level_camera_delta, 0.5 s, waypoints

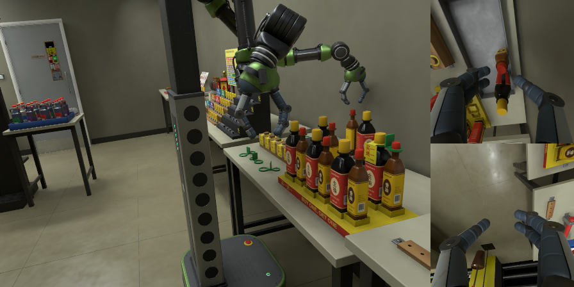R 95 177 657, 3 98 -21, 100 -1 9, 42, tips 0 -30 145, 12 29 147, -12 29 146. L 612 268 1370, -2 100 0, 100 2 -4, 41, tips 0 29 145, 12 -29 147, -12 -29 147. Base. Camera 536, -3 29 96, 99 10 0

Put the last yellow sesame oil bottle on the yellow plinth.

R501500500500500500501t500501500i500500500m500500500 L501533500500503499487t500493500i500508500m500508500 B500500500
